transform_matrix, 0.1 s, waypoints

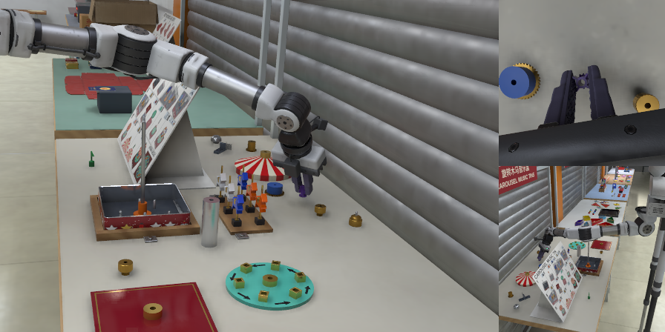R 966 7 39, 34 33 -88, 68 -73 0, 15. Base. Camera 443 -1183 509, 29 90 -31, 96 -29 7
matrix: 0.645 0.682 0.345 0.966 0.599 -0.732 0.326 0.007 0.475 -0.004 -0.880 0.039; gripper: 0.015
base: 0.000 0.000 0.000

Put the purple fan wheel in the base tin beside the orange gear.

matrix: 0.752 0.530 0.392 0.940 0.468 -0.848 0.248 0.015 0.464 -0.003 -0.886 0.075; gripper: 0.000
